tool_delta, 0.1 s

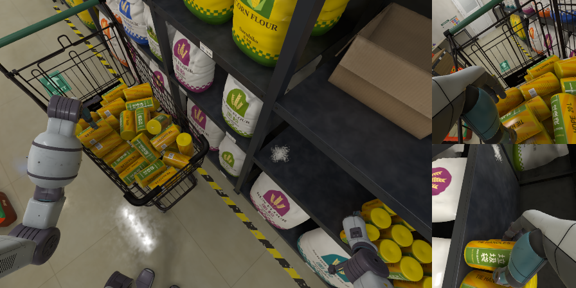R 552 882 82, 67 74 -2, -2 5 100, 51, tips 21 21 153, 30 93 155, 6 91 155. L -540 825 537, 3 100 4, 71 1 -71, 70, tips 21 -12 153, 30 -103 155, 6 -103 154. Base. Camera 1675, 1 89 46, 100 -2 0

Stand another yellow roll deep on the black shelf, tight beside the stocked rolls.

R500500505500500500485t500523496i500486498m500492498 L500503514502497500492t500497500i500505500m500504500 B500500500
